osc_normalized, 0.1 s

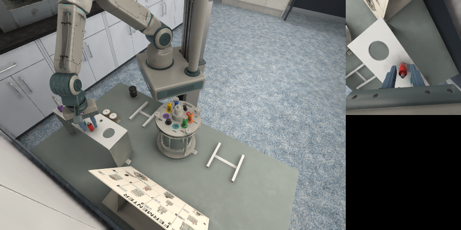R 483 332 237, 0 0 -100, 100 10 0, 31. Base. Camera 343 852 840, -26 -58 -77, -93 38 3

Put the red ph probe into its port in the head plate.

[0.000, 0.000, 0.000, 0.000, 0.000, 0.000, 0.99, 0.000, 0.000, 0.000]
